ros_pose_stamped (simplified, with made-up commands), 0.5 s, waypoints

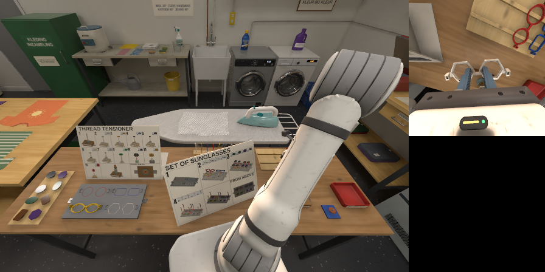R 337 -364 998, 0 0 -100, 21 -98 0, 27. Base. Head -14 44. Camera 3 130 1636, 69 -17 -70, -24 -97 0
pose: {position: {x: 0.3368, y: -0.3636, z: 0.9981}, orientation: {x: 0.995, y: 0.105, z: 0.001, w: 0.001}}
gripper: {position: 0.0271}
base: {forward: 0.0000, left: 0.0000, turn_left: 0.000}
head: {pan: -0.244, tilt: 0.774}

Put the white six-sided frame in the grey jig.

pose: {position: {x: 0.3471, y: -0.2071, z: 1.1240}, orientation: {x: 0.928, y: 0.373, z: 0.000, w: -0.002}}
gripper: {position: 0.0012}
